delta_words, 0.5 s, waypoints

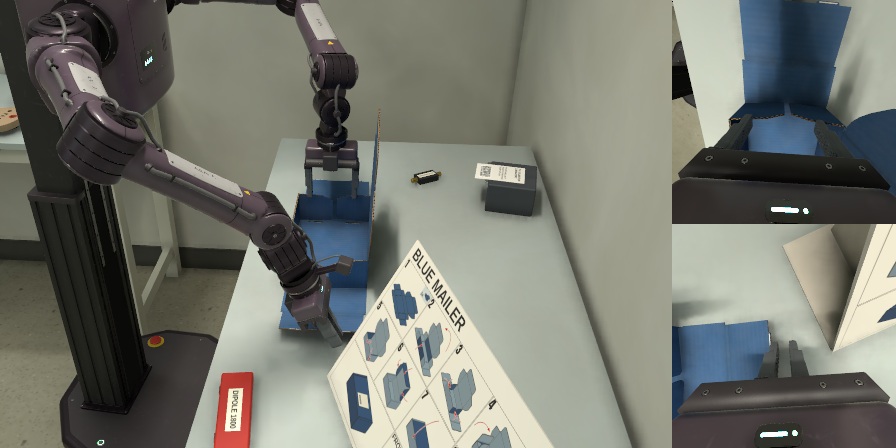R -2 871 955, 42 91 -3, -7 0 -100, 14. L -9 817 1374, 1 100 0, 100 -1 -8, 89. Base. Camera 1702, 0 55 84, 100 0 0

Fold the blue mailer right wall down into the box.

R right 10 up 40 away 50 tipaway 11 ccw 5 tipright 1 open 37 L left 1 down 9 away 1 tipaway 0 open 1 B500500500
